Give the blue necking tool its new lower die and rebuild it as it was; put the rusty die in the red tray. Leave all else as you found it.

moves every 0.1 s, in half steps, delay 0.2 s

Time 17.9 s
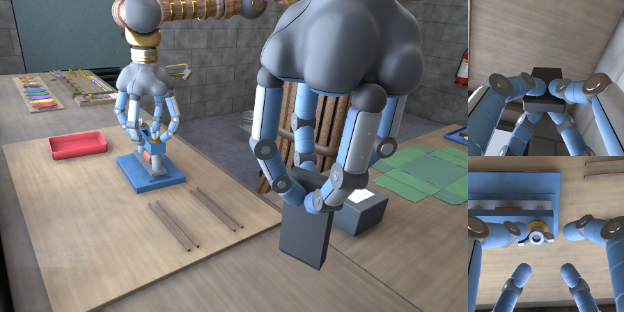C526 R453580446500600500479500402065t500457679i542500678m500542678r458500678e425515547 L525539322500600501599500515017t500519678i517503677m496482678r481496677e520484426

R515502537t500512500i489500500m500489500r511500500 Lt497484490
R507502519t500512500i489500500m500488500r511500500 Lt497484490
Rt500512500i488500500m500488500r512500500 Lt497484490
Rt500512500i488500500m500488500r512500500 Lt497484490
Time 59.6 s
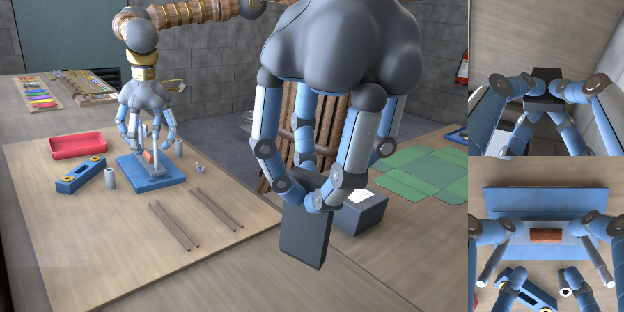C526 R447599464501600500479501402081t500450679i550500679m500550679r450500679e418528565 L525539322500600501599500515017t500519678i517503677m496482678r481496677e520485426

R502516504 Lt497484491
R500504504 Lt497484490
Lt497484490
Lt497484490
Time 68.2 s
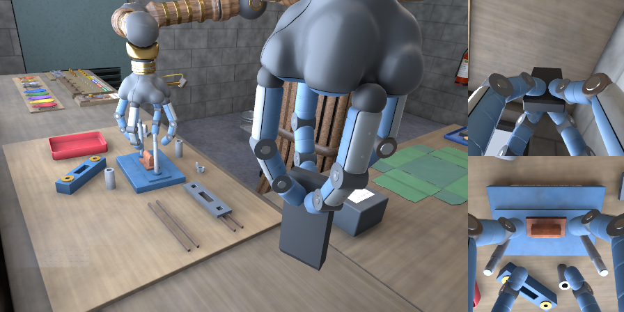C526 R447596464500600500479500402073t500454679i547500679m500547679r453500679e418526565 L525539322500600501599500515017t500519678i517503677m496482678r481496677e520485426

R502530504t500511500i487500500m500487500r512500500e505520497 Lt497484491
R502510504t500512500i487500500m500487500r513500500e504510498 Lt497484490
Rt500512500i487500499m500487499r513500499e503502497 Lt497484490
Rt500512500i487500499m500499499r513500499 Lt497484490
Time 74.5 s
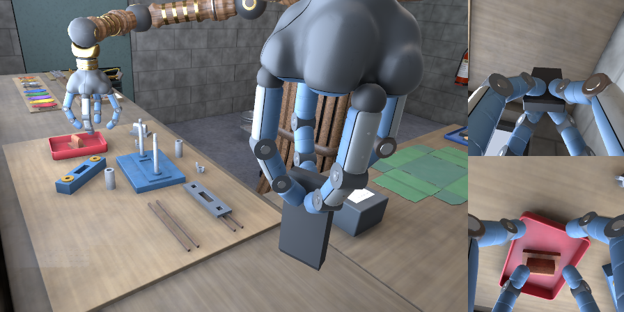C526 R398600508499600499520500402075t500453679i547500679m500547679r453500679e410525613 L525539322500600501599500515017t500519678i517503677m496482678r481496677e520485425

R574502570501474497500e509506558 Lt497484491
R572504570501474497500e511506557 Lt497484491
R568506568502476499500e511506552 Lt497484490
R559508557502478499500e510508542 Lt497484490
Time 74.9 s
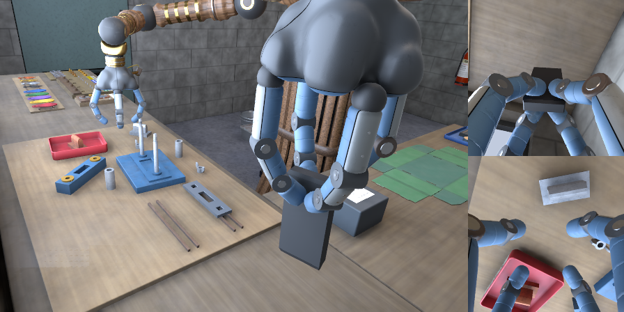C526 R414600523499600499539500408075t500453679i548500679m500547679r453500679e412526629 L525539322500600501599500515017t500519678i517503677m496482678r481496677e520485425

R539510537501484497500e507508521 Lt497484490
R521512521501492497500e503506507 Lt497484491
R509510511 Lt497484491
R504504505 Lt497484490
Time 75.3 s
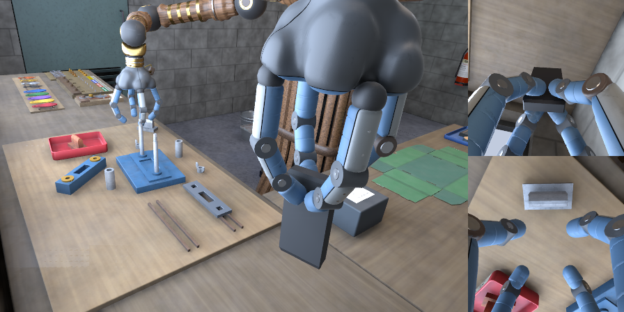C526 R423602532499600499549500413075t500453679i548500679m500547679r453500679e414527636 L525539322500600501599500515017t500518678i517503677m496482678r481496677e520485425

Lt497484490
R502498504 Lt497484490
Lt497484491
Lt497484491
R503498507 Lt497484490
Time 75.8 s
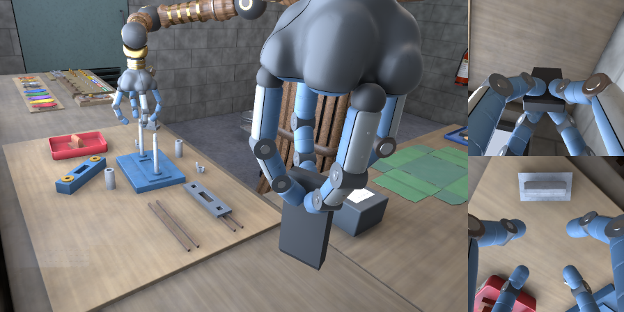C526 R424603532500600500549500413075t500453679i548500679m500547679r453500679e414527637 L525539322500600501599500515017t500518678i517503677m496482678r481496677e520485425

R506498522 Lt497484490
R510498542500498500500 Lt497484490
R517500565 Lt497484491
R518500573 Lt497484491
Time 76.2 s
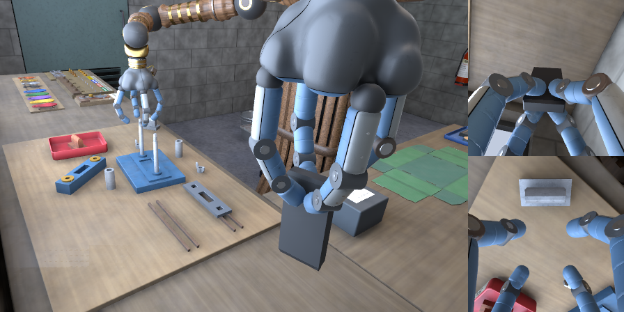C526 R425603536500600500550500413075t500453679i548500679m500547679r452500679e415527641 L525539322500600501599500515017t500518678i517503677m496482678r481496677e520485425

R514498560 Lt497484490
R509498538 Lt497484490
R505500520 Lt497484490
R504500509 Lt497484491
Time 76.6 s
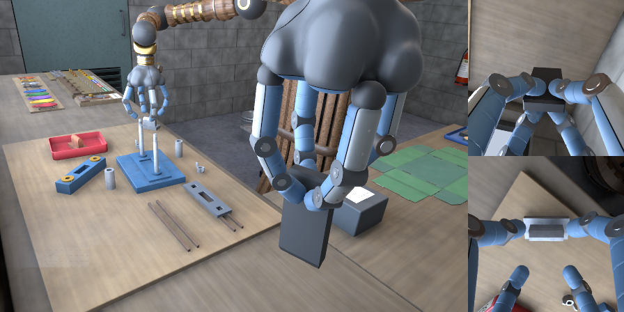C526 R428603549499600499550500414075t500453679i548500679m500547679r452500679e420527653 L525538323500600501599500515017t500518678i517503677m496482678r481496677e520485425

Lt497484491
Lt497484490
Lt497484490
Lt497484490
R501506502t500504500i496500500m500495500r504500500 Lt497484491
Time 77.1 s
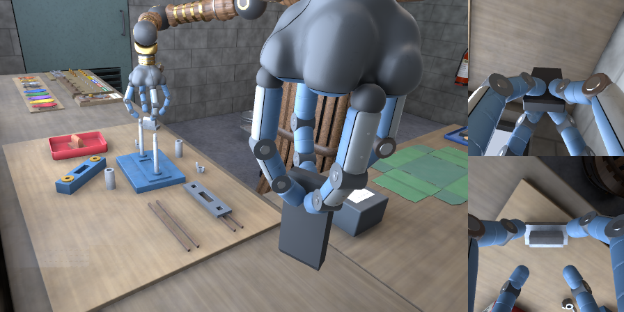C526 R428603550500600500550500414075t500453679i548500679m500547679r452500679e421527654 L525539322500600501599500515017t500519678i517503677m496482678r481496677e520485425

R501526502t500509500i491500500m500490500r510500500 Lt497484491
R503540503501500497500t500512500i488500500m500487500r512500500e501518493 Lt497484490
R502536504t500512500i488500500m500487500r512500500 Lt497484490
R501524502t500512500i488500500m500487500r513500500 Lt497484490
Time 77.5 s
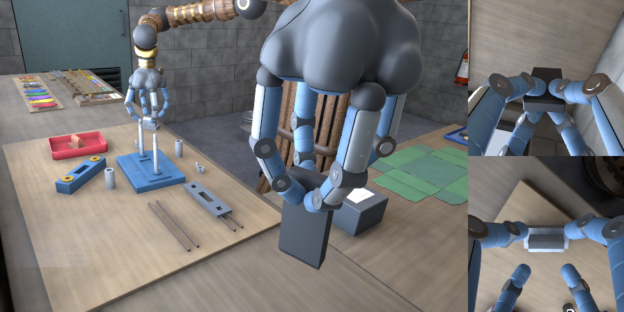C526 R428608550501600500550500414059t500461679i540500679m500539679r460500679e421529654 L525539322500600501599500515017t500519678i517503677m496482678r481496677e520485425

R501510502t500512500i488500500m500487500r513500500 Lt497484491
Rt500512500i488500500m500486500r513500500 Lt497484491
Rt500512500i487500500m500486499r513500500 Lt497484490
Rt500500499i487500499m500493499r511500499 Lt497484490
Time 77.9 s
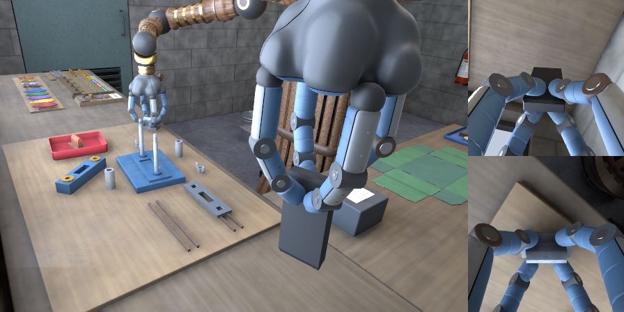C526 R428611550501600500550500414029t500476679i527500679m500524680r475500679e421531654 L525539322500600501599500515017t500519678i517503677m496482678r481496677e520485425

Rt500503498i496501498m501496498r504499498 Lt497484490
Rt500509495i490502493m502489493r510498493 Lt497484491
Rt500515493i484503489m502482489r517498489 Lt497484491
R503494501t500516492i481503488m502479488r520497488 Lt497484491
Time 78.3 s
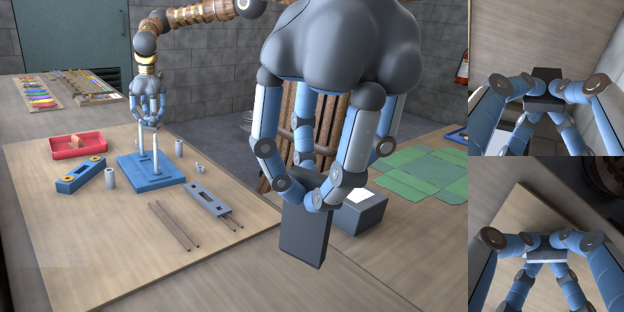C526 R428611550501600500550500414022t500478679i522498680m499520680r480502679e422531654 L525539322500600501599500515017t500518678i517503677m496482678r481496677e520485425

R503480501t500514492i483504490m504481489r518495489 Lt497484490
R503460497i485506491r517492489 Lt497484490
R504432485500506500500i486507492m506482489r517491490 Lt497484490
R509416467500514500500 Lt497484490
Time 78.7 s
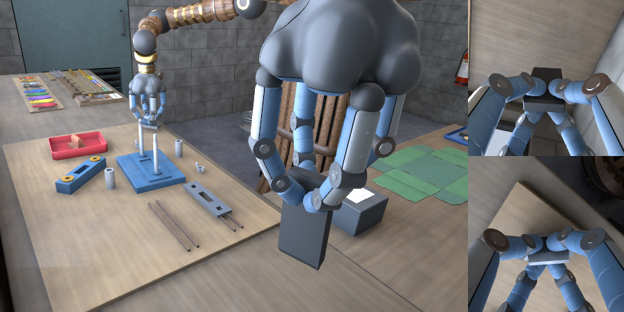C526 R428607549501600500550500414017t500481678i518496677m496517678r482505677e421529653 L525539322500600501599500515017t500519678i517503677m496482678r481496677e520485425

R515418442500518500500i486509492m507482489r517489490e466468430 Lt497484491
R521430420500522500500e461472406 Lt497484491
R522440409500524500500e463476391 Lt497484491
R524448403500524500500i486510492m508483490r517487490 Lt497484490
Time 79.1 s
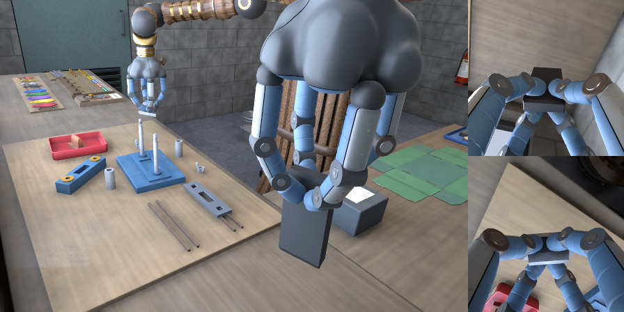C526 R431591537501600500538500408017t500481678i518496677m497517678r482504677e414522640 L525539322500600500599500515017t500519678i517503677m496482678r481496677e520485425

R526454402500524500500 Lt497484490
R526458402498524501500i486512492m509483490r517486490 Lt497484490
R526462402498524501500e491484385 Lt497484490
R527466400498524501500e497482387 Lt497484491
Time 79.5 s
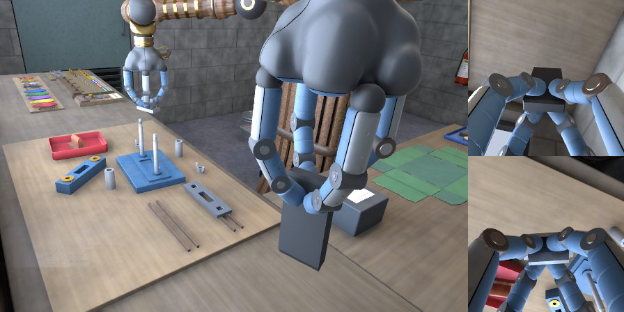C526 R436581515501600501520501402017t500480678i518497677m496517678r482504678e409519615 L525539322500600501599500515017t500518678i517503677m496482678r481496677e520485425

R526468398498524501500i487513492m510483489e504486388 Lt497484491
R526472398498524501500e511488389 Lt497484491
R526474398498524501500e516484391 Lt497484490
R525476401498524501500e522486395 Lt497484490
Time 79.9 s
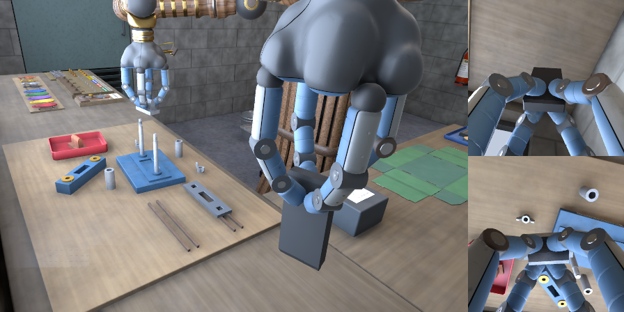C526 R441575491501600501501501400017t500481678i518497677m497517678r482504678e409515590 L525539322500600501599500515017t500519678i517503677m496482678r481496677e520485425

R524480403498524501500t499513492i487513492m511482489e527486400 Lt497484490
R523486415497522499500e527492415 Lt497484490
R516496444496516500500e521504444 Lt497484491
R506500471496508502500t499513493i486513492m512482490e513504470 Lt497484491
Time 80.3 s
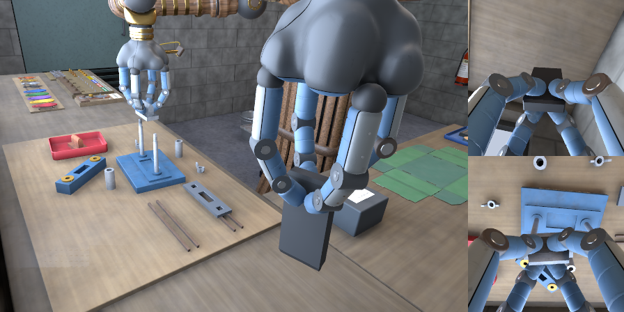C526 R446571471501600502485502401017t500481678i518497677m497517678r482504678e413512572 L525539322500600501599500515017t500518678i517503677m496482678r481496677e520484426

R500502491e507506486 Lt497484491
R500500500e503500492 Lt497484490
R501498502t499513493m513482489e502500495 Lt497484490
Rt499513493 Lt497484490
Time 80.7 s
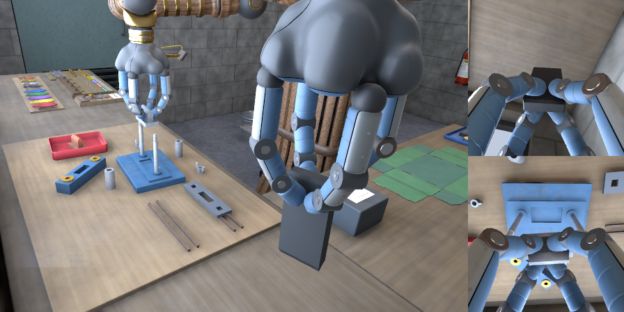C526 R447572464501600501479501402017t500480678i519497677m497517678r482504678e416512564 L525539322500600501599500515017t500519678i517503677m496482678r481496677e520484426

Rt499513493m514482489 Lt497484490
Rt499513493 Lt497484491
Rt499513493 Lt497484491
Rt498514493 Lt497484491
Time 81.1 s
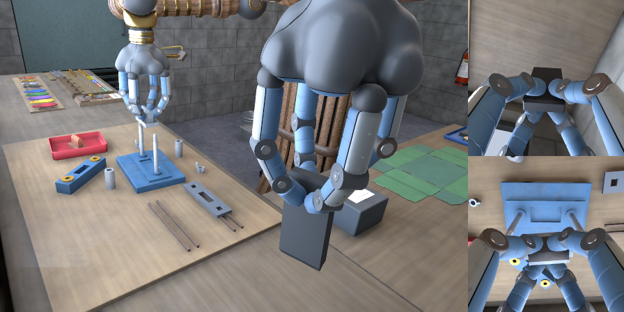C526 R447572464501600500479500402017t500480678i519497677m497517678r482504678e416512564 L525539322500600501599500515017t500518678i517503677m496482678r481496677e520485426

Rt498514492 Lt497484490
Rt498514492 Lt497484490
Rt498513492 Lt497484490
Rt498513492 Lt497484490
R501496506t498513492 Lt497484491
Rt498514492 Lt497484491
R500510504500502500500t498514493 Lt497484491
R502530504500504500500t498514492 Lt497484490
